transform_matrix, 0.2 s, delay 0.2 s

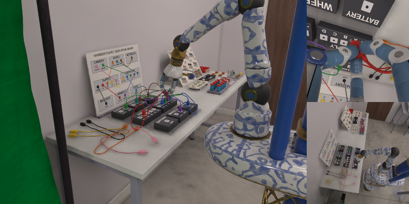R 467 -33 991, 25 -1 -97, 22 97 4, 7, tips 0 -8 144, 12 4 146, -13 5 146. Base. Camera -91 1018 1375, 49 -80 -34, -85 -52 0
matrix: -0.943 0.220 0.252 0.467 0.224 0.975 -0.013 -0.033 -0.248 0.044 -0.968 0.991; gripper: 0.007; thumb: 0.000 -0.008 0.144; index: 0.012 0.004 0.146; middle: -0.013 0.005 0.146
base: 0.000 0.000 0.000

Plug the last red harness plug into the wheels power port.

matrix: -0.896 0.351 0.272 0.463 0.431 0.834 0.343 -0.113 -0.107 0.425 -0.899 0.961; gripper: 0.000; thumb: 0.000 0.001 0.139; index: -0.012 -0.003 0.132; middle: 0.010 -0.002 0.132
